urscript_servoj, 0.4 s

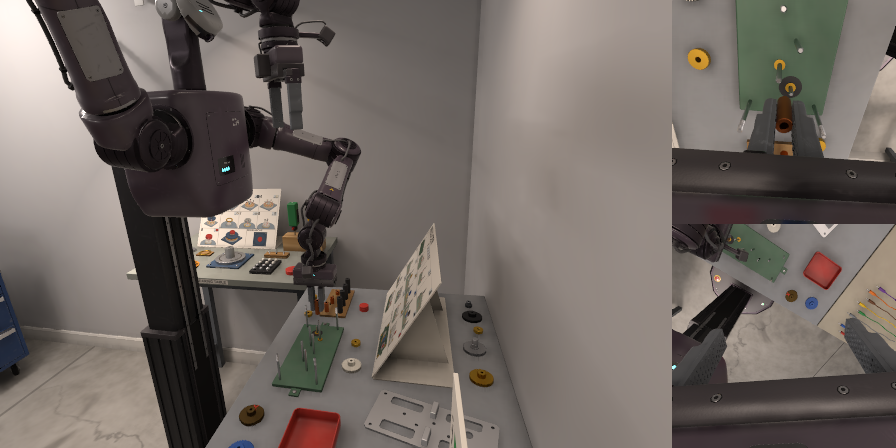R joints 171 31 -122 117 -80 66 125, 333 -138 606, 0 0 -100, 59 -81 -1, 110. L joints 70 24 -111 109 -69 -26 84, 301 60 106, -1 1 -100, -100 0 1, 13. Torso joints 937. Base. Camera 579 -796 622, -23 93 -30, 97 22 -5
servoj([2.9780, 0.5444, -2.1256, 2.0372, -1.3947, 1.1460, 2.1835]) # right
rq_move(0) # right
servoj([1.2255, 0.4125, -1.9296, 1.9089, -1.2032, -0.4572, 1.4701]) # left
rq_move(225) # left
set_torso([0.937])
set_base([0.000, 0.000, 0.0000])

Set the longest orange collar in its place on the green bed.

servoj([2.9773, 0.5469, -2.1245, 2.0393, -1.3938, 1.1451, 2.1857]) # right
servoj([1.2506, 0.0790, -1.9131, 1.6871, -1.2463, -0.3563, 1.6058]) # left
rq_move(255) # left
set_base([0.000, 0.000, -0.0001])
